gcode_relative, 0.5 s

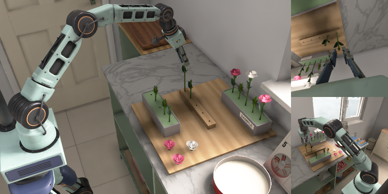R 735 172 226, 36 0 -93, 0 100 0, 24. Base. Camera 157 -936 1042, 25 73 -64, 93 -36 -6

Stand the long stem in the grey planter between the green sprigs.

G91 G1 X4.9 Y-0.2 Z-13.4
